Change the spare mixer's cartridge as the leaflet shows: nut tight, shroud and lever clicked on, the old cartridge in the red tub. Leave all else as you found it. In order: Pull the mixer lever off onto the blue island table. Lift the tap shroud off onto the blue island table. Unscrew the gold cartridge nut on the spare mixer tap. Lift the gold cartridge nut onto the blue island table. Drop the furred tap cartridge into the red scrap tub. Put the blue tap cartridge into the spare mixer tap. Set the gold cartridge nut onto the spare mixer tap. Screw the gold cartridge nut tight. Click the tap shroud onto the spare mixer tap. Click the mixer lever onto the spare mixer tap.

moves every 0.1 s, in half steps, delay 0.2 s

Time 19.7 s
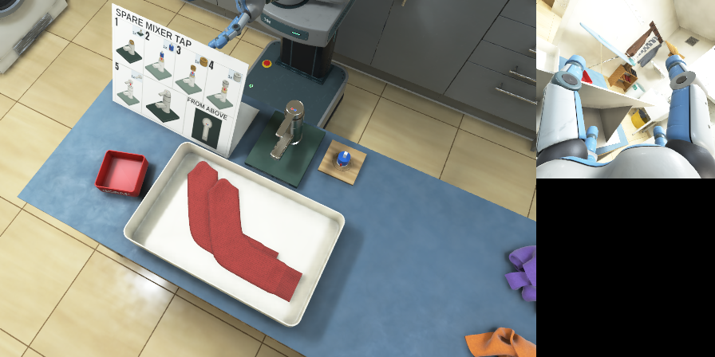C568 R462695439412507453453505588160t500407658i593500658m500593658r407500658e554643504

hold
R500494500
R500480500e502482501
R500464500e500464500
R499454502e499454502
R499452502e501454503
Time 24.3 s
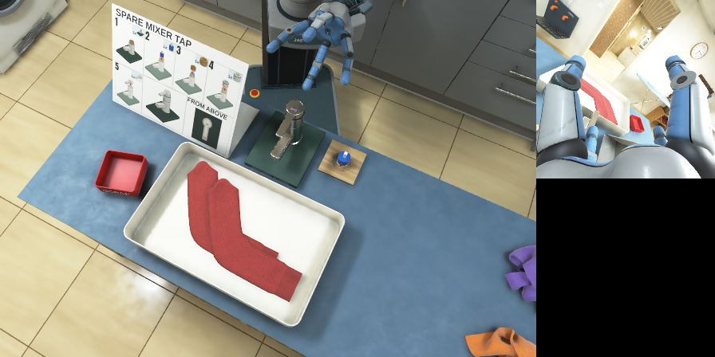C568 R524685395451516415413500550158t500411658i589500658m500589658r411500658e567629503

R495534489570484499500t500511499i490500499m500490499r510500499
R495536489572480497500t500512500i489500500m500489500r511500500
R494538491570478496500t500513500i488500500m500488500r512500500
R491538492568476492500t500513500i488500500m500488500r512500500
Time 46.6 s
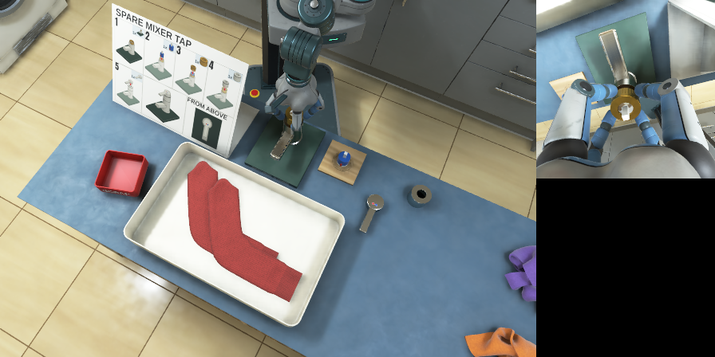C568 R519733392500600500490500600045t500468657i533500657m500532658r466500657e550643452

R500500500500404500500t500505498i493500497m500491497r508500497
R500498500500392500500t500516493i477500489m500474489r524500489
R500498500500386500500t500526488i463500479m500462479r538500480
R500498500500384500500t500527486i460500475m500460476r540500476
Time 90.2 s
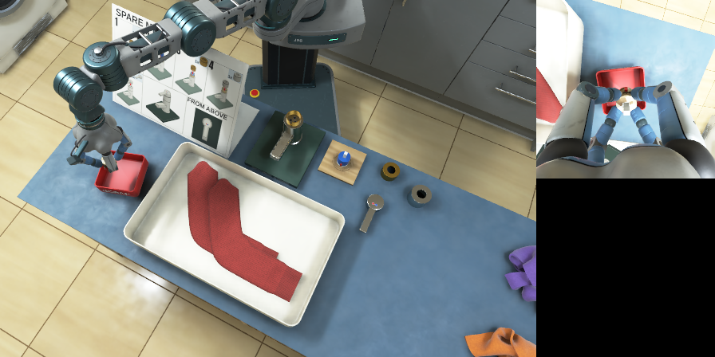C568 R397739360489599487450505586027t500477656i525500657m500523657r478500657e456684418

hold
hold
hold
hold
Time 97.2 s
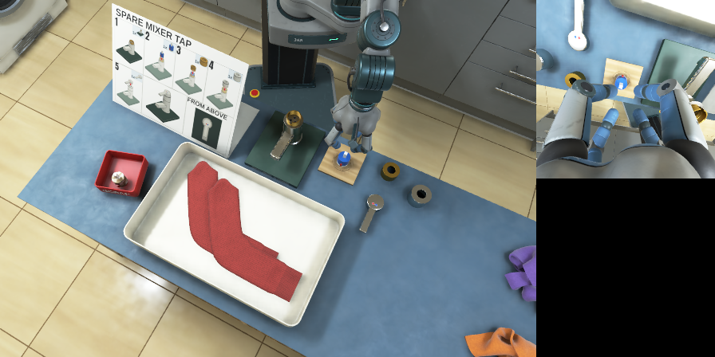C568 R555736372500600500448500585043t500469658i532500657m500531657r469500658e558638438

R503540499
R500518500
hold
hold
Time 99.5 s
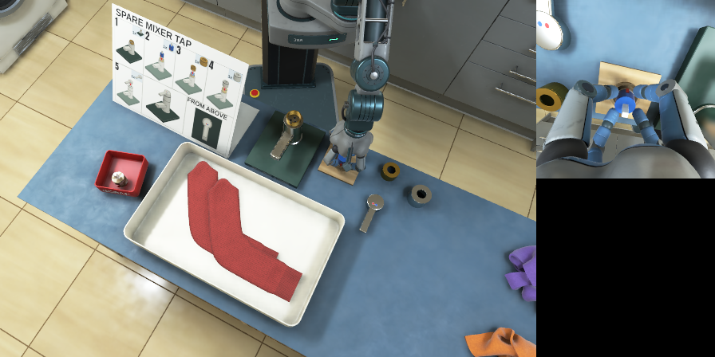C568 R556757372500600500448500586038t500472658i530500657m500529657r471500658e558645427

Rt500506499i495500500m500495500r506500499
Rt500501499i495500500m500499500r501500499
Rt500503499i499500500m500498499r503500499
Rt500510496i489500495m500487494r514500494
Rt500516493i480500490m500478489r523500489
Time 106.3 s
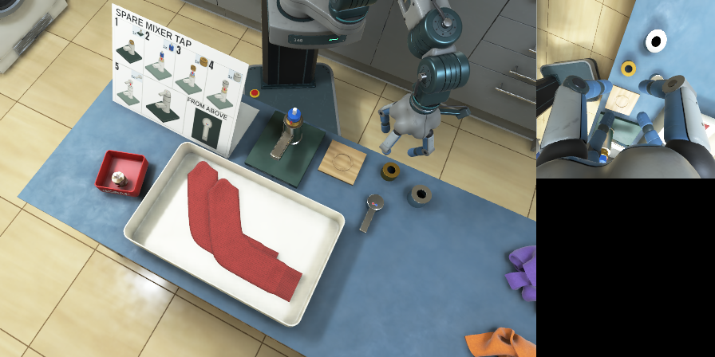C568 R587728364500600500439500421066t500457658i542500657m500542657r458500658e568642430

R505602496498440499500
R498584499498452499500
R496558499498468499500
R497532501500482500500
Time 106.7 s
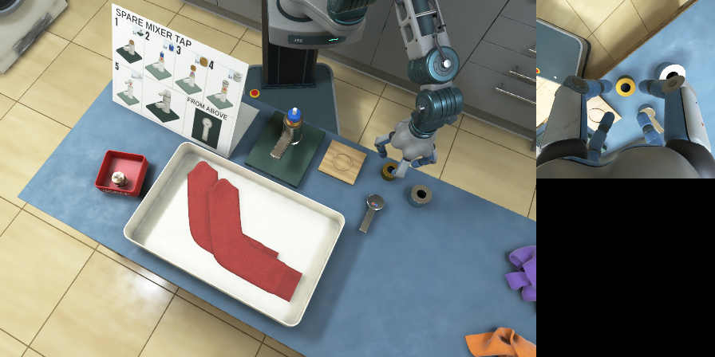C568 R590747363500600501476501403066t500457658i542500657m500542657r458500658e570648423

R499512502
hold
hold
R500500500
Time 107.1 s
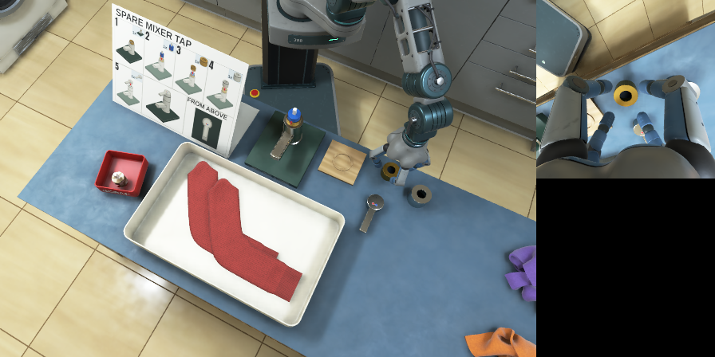C568 R589753363500600501488501401066t500457658i542500657m500542657r458500658e571649421

hold
hold
hold
R500512500
R501526498498500499500
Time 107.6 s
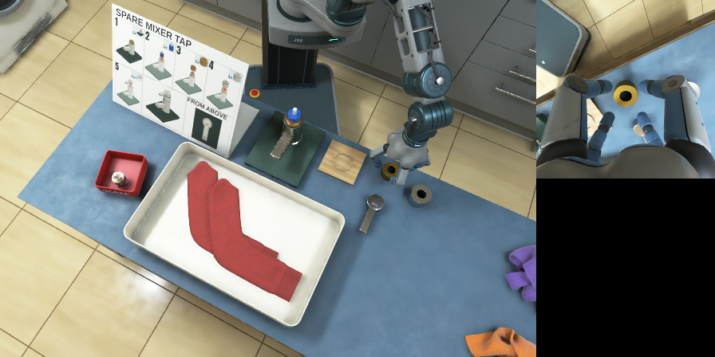C568 R589753363500600500487500401066t500457658i542500657m500542657r458500658e571649421

R501536498
R500538500
R500532500
R500524500
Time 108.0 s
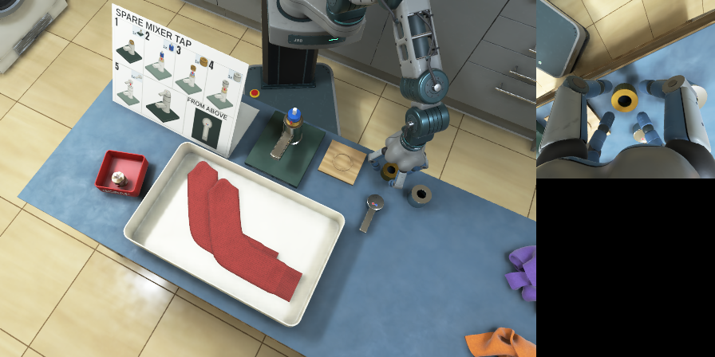C568 R590759363500600500487500401066t500457658i542500657m500542657r458500658e571652419

R500512500
hold
hold
hold
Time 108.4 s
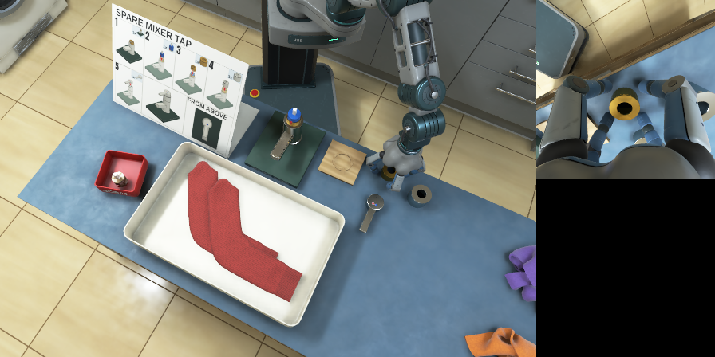C568 R590762363500600500487500401066t500457658i542500657m500542657r458500658e572653417

hold
Rt500505500i495500500m500495500r506500500
hold
Rt500505500m500495500
Rt500505500i495500500m500495500r506500500
Rt500505500i496500500m500495500r505500500
Rt500505500i496500500m500495500r505500500
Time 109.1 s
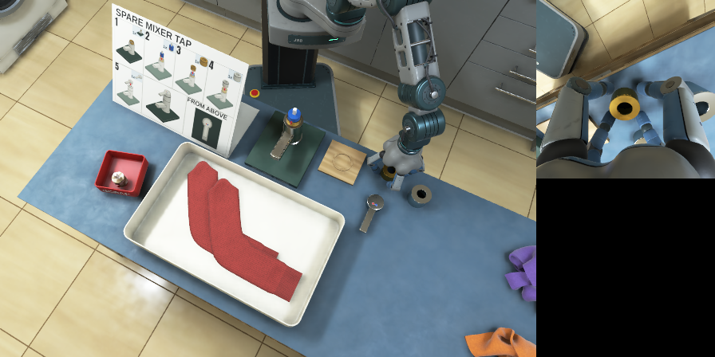C568 R590762363500600500487500401055t500463658i538500657m500538657r464500658e572653418

Rt500505500i496500500m500495500r501500500
Rt500501500i496500500m500495500
Ri495500500m500499500
Rt500507497i492500497m500491496r510500496
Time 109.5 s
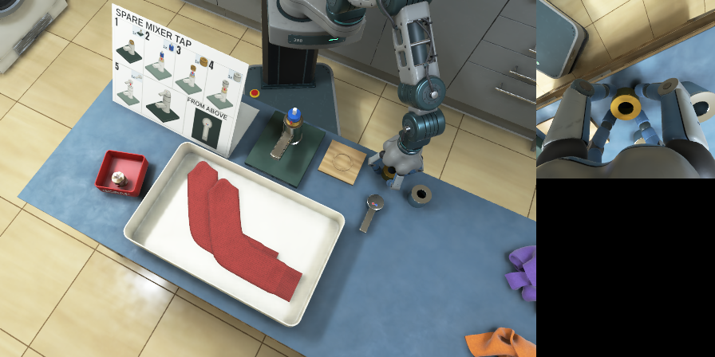C568 R590762363500600500487500401045t500468658i533500657m500533658r467500658e572653418

Rt500519492i477500489m500475488r527500488
Rt500528486i463500479m500462478r540500478
R500488500500498500500t500529485i461500476m500459475r541500475
R500470500500494500500
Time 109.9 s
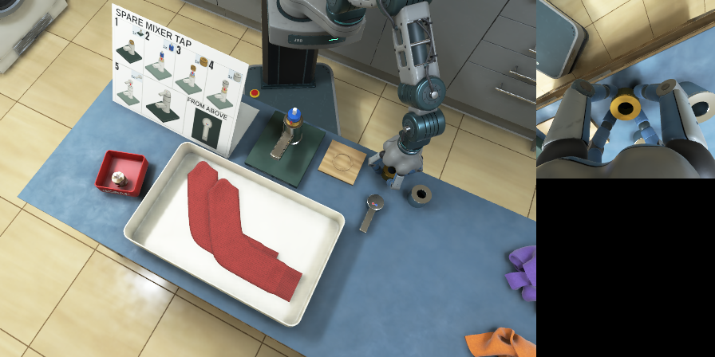C568 R590763363500600500487500401042t500469657i530500657m500531657r469500657e572653417

R500444500500480500500r540500476
R500418500500462500500t500527486
R497400501499448502500
R496394502499442502500
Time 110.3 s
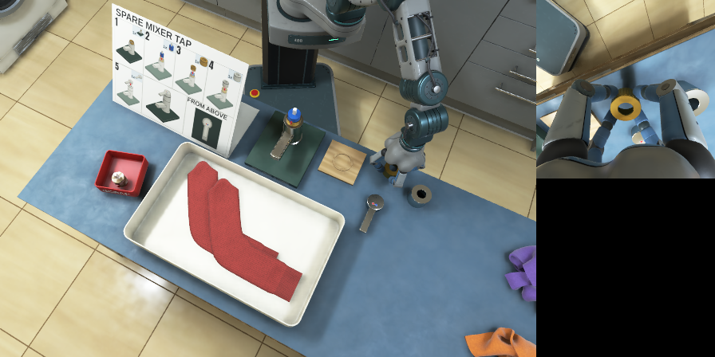C568 R590754363500600500498500400041t500470656i530500656m500530657r470500657e570648421

R492392504497438501500e485464540
R484392506494434501500
R475398512487432501500
R463412516480432501500
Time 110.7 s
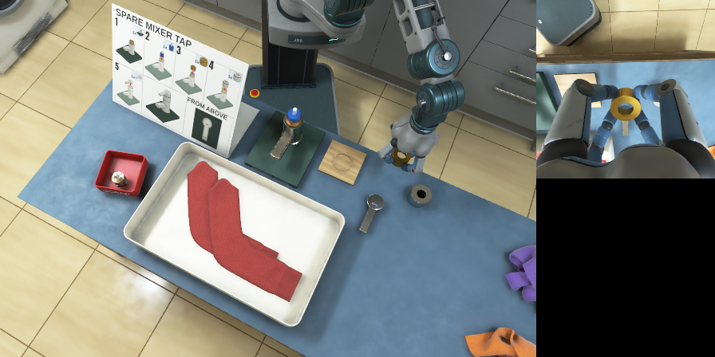C568 R588729364501600497545497411041t500470656i530500656m500530657r470500657e566640430

R448432520474434502500
R435458529469440503500
R422480534462446506500
R408492540458446508500
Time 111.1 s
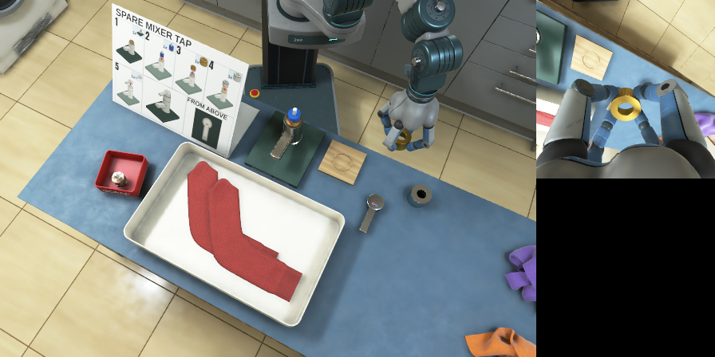C568 R578715368505598479581484443041t500470656i530500656m500530657r470500657e557631448

R399498543465446513500
R399502543474448517500
R400502541487448523500
R400502539499448526500e482512531
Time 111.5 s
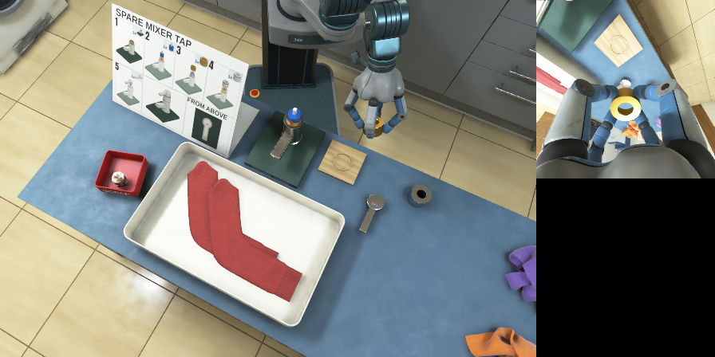C568 R561714375509591459596480479041t500470656i530500656m500530657r470500657e548630471

R398500538515446527500
R399500536532444528500
R404504532542444528500
R411512529544444524500
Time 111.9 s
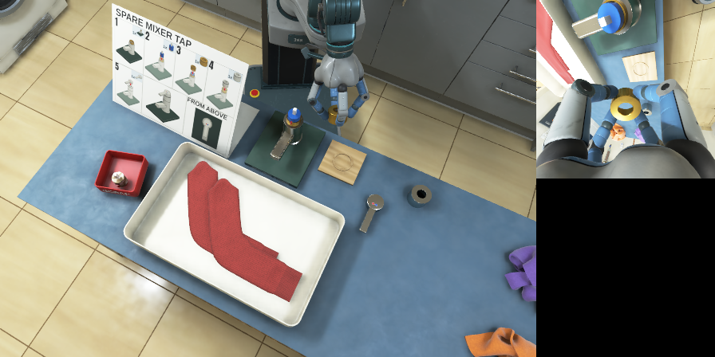C568 R540714383508593465598498517041t500470656i530500656m500530657r470500657e543631473

R427524526538446518500
R446536519528448512500
R468542512519458508500
R485538504509470504500
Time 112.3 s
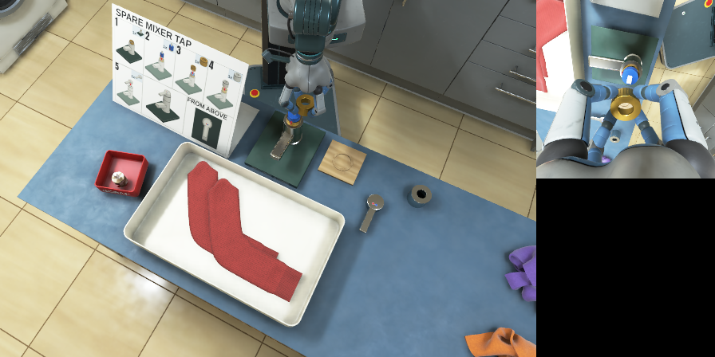C568 R522718390502600493584502555041t500470656i530500656m500530657r470500657e534629460

R496526502503482502500
hold
R500502500
hold
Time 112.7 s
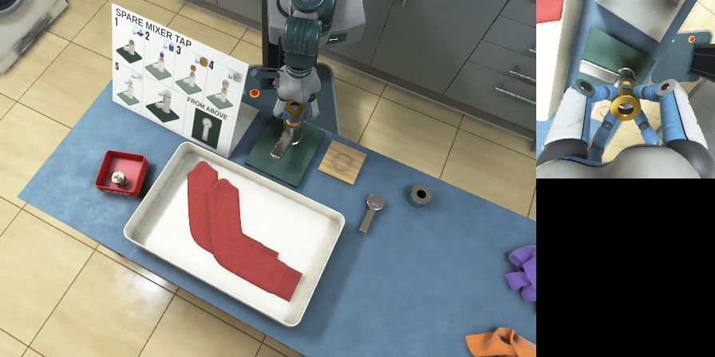C568 R519725392500600500571500571041t500470656i530500656m500530657r470500657e532629456

hold
R500498500
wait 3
R500500500
R500504500
R500510500
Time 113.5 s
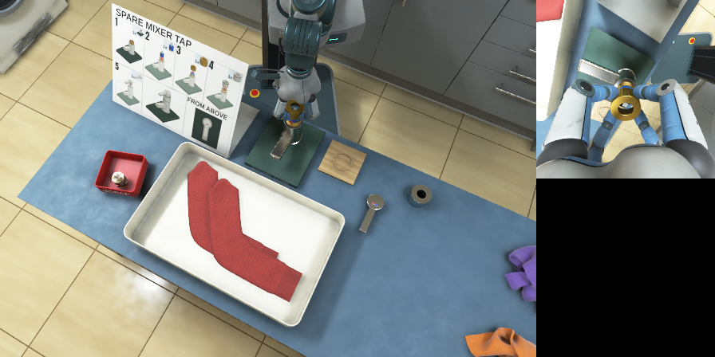C568 R519725392500600500571500570041t500470656i530500656m500530657r470500657e532629456

R500516500
R500520500
R500522500
R500520500
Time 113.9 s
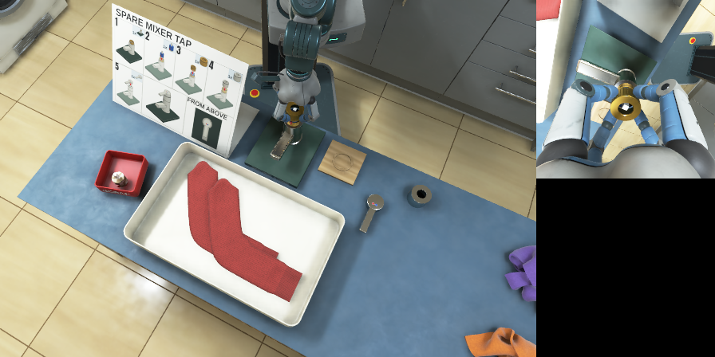C568 R519729392500600500571500570041t500470656i530500656m500530657r470500657e532629454

R500516500500502500500
R500508500500516500500
R500502500500532500500
R500502500499556502500t500526487
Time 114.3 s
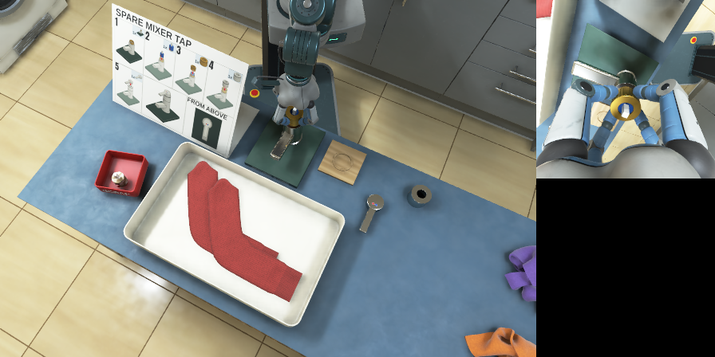C568 R519732392500600500574500567041t500470656i530500656m500530657r470500657e531629452

R500502500499576502500
R500502500500596500500e523502494
R500502500500608500500
R500502500500614500500
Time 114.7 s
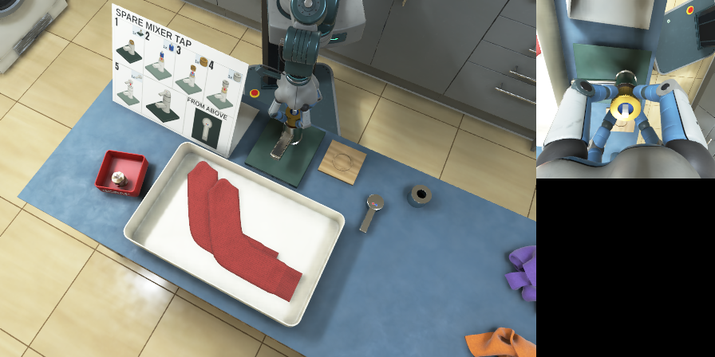C568 R519732392500600500598500522041t500470656i530500656m500530657r470500657e534629452

R500502500500616500500
R500502500500616500500
R500502500500616500500
R500502500500616500500
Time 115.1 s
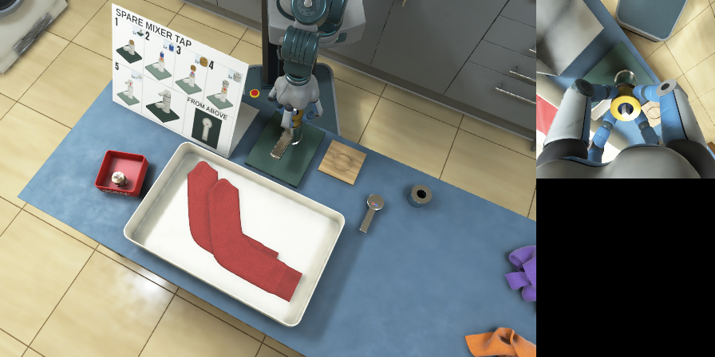C568 R519732392500600500582500443041t500470656i530500656m500530657r470500657e538630451

R500502500502616501500
R500502500502616501500
R500502500500616500500
R500502500500616500500
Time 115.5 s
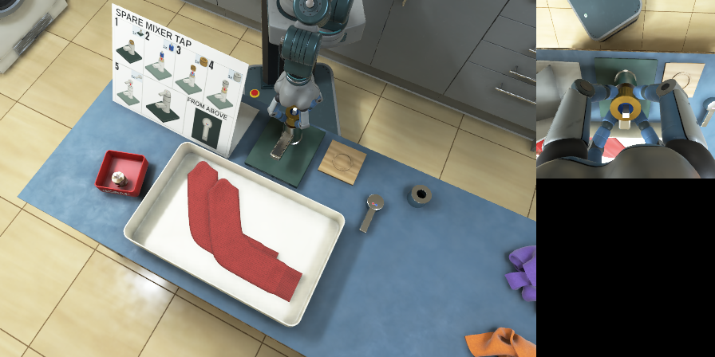C568 R519732392500600500513500401041t500470656i530500656m500530657r470500657e541630450

R500502500500616500500
R500502500500616500500
R500502500500616500500
R500502500500616500500
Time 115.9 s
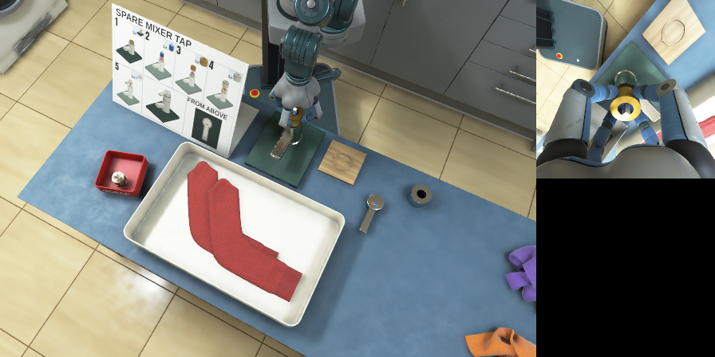C568 R519732392499600500435499424041t500470656i530500656m500530657r470500657e543630449

R500502500498614499500
R500502500498614499500
R500502500501616498500
R500502500501616498500
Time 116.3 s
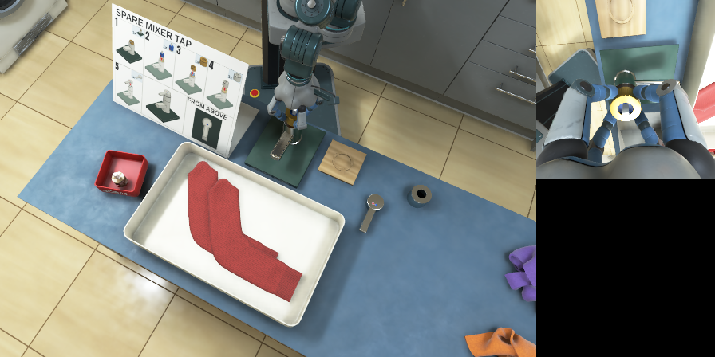C568 R519732392500600500400500497041t500470656i530500656m500530657r470500657e545631449

R500502500500616500500
R500502500499616502500
R500502500500614500500t500526488i461499476m499460475r540499476
R500502500498602499500
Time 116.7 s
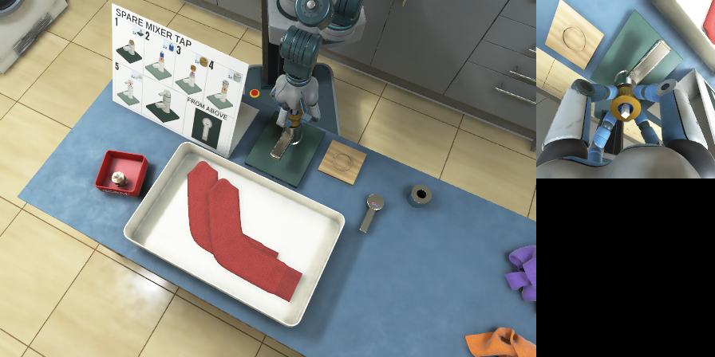C568 R519732392500600500431499572041t500470656i530500656m500530657r470500657e546631448

R500502500498586499500
R500502500500552500500
R500502500500520500500
hold
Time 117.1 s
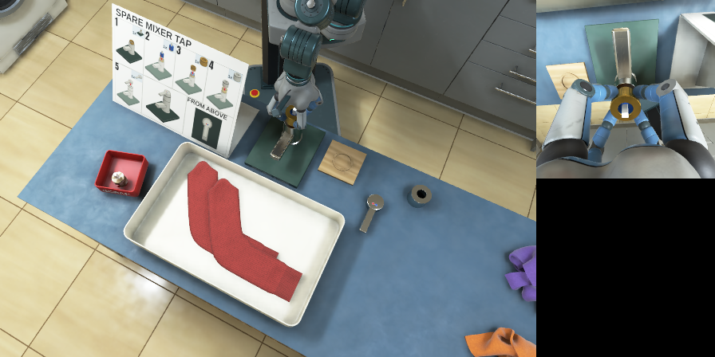C568 R519732392500600500484500599041t500470657i530500656m500530657r470500657e546631448

hold
R500504500500496500500t500520491i469499483m499468483r532499483
R500504500500494500500t500507498i489500496m500488496r511500496
R500504500500490500500t500499500i501500500m500501500r499500500
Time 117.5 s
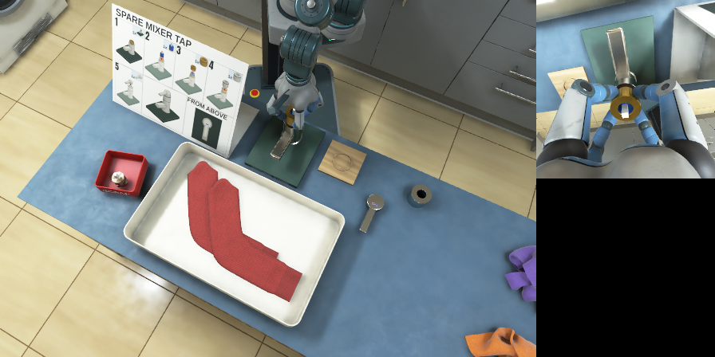C568 R519732392500600500485500599041t500470657i530500656m500530657r470500657e546631448

R500504500500484500500t500497500i503500500m500503500r497500500
R500502500500462500500t500496500i504500500m500504500r496500500
R500500500500436500500
R500498500500410500500
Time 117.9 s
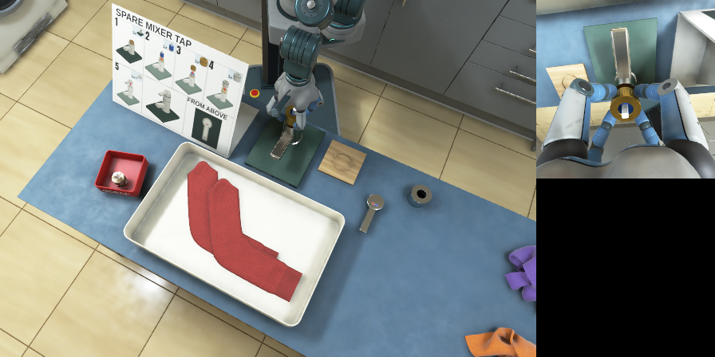C568 R519732392500600500471500596047t500467657i533500657m500533657r467500657e546631448

R500498500500394500500t500499500i502500500m500502500r498500500
R498498499500386500500t500499500e502500501
R500498500500386500500t500498500m500502500
R502498501500386500500r499500500
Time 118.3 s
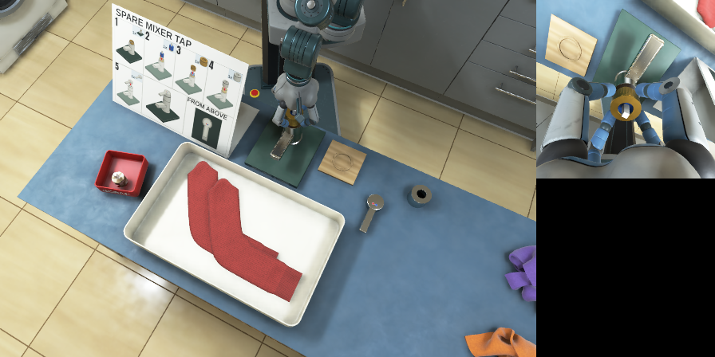C568 R519732392500600500415500552052t500464657i536500657m500536657r464500657e545631449

R498498499500386500500i501500500
R498500499500384500500
R500500500500386500500
R500498500500386500500
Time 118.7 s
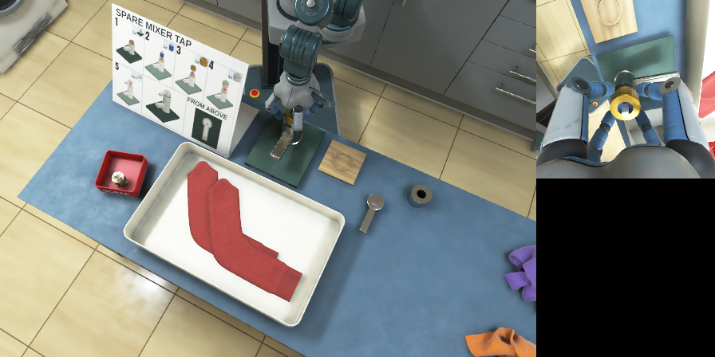C568 R519732392500600500404500472055t500463657i537500657m500537657r463500657e544631449

R500498500500386500500
R500500500502386501500
R500500500502386501500
R500502500500386500500
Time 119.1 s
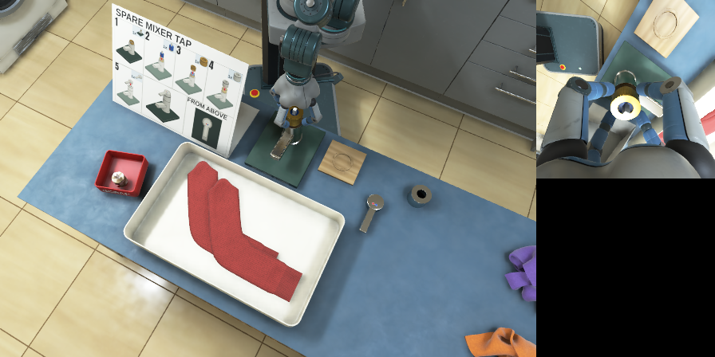C568 R519731391500600500456500410055t500463657i537500657m500537657r463500657e543630450

R500500500500386500500
R500500500500386500500
R500500500500386500500e493498500
R500500500500386500500
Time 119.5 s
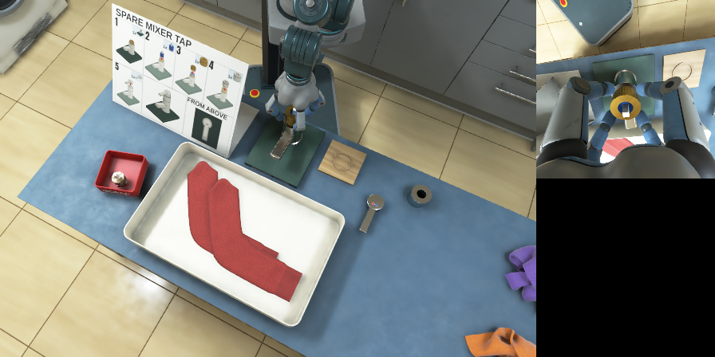C568 R519732392500600500537500407055t500463657i537500657m500537657r463500657e540630450

R502500501502386501500
R500500500502386501500
R498500499500386500500
R500500500500386500500
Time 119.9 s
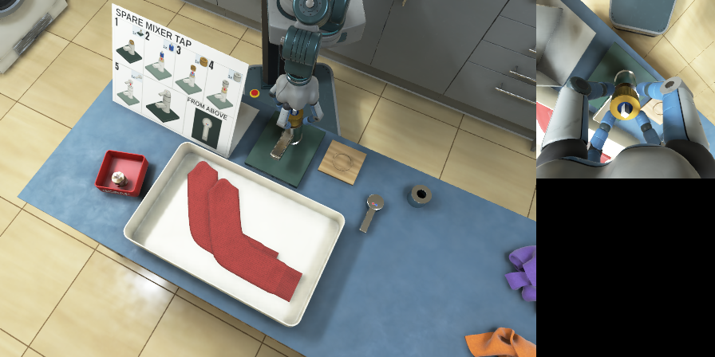C568 R519732392500600500594500465055t500463657i537500657m500537657r463500657e538629451

R499500502500386500500
R500500500500386500500
R500500500500388500500
R500500500500402500500e488500504
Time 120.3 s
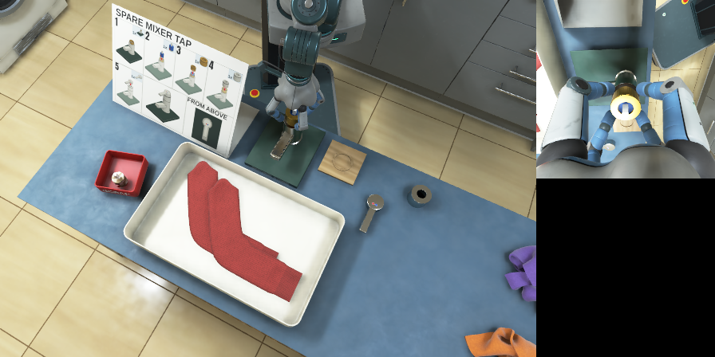C568 R519732391500600500589500546055t500463657i537500657m500537657r463500657e533629452

R500500500500420500500
R500498500500454500500
R500500500500484500500
hold
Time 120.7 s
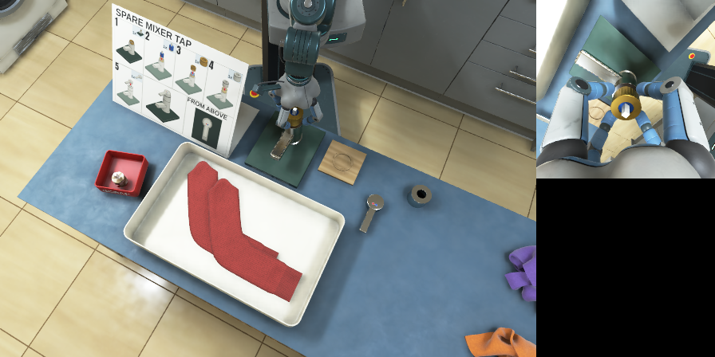C568 R519732391500600500550500587055t500463657i537500657m500537657r463500657e531629452

hold
hold
R499498502500502500500t500504500i497500500m500496500r504500500
R500500500500504500500
R500500500500508500500t500504500m500496500r504500500
